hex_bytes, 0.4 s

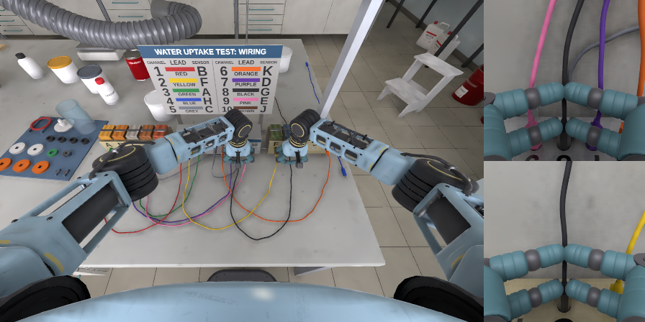R 183 620 421, 0 100 10, -100 0 -1, 0, tips 19 -6 108, 19 7 108, -19 8 107, -19 -9 108. L -13 619 420, 0 100 9, -100 0 0, 0, tips 19 6 110, 19 -7 109, -19 -9 108, -19 9 108. Base. Head 0 56. Camera 644, 0 83 56, 100 0 0

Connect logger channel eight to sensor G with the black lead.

81C8018007FB823803ECC80075E83B8008BD85380089B84F8007638518257F67FC7FC824807EB180089A82680076F82180079581E80086C81E807800801800800
